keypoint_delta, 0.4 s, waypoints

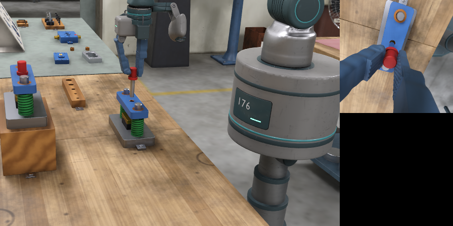R -65 374 1193, 0 100 0, 94 0 35, 19. Base. Camera 561, 3 38 92, 100 -7 0

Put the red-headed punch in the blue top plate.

R500506501518501505484501492 B500500500
